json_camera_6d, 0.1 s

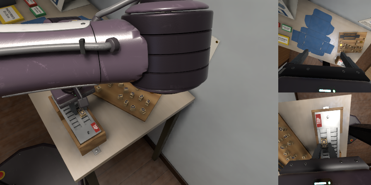R -196 53 629, -8 60 79, -79 45 -42, 25. L -244 -461 628, -9 61 79, 82 50 -29, 110. Base. Camera 635, 8 -60 -79
{"right": {"position": [-0.196, 0.053, 0.629], "rotation": [0.609, 0.660, -0.441, -0.789, 0.447, -0.421], "gripper": 0.025}, "left": {"position": [-0.244, -0.461, 0.628], "rotation": [0.572, -0.620, 0.538, 0.816, 0.500, -0.291], "gripper": 0.110}, "base": [0.000, 0.000, 0.000]}

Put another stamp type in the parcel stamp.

{"right": {"position": [-0.196, 0.050, 0.625], "rotation": [0.609, 0.660, -0.440, -0.789, 0.448, -0.420], "gripper": 0.030}, "left": {"position": [-0.245, -0.461, 0.628], "rotation": [0.572, -0.620, 0.538, 0.816, 0.500, -0.291], "gripper": 0.110}, "base": [0.000, 0.000, 0.000]}
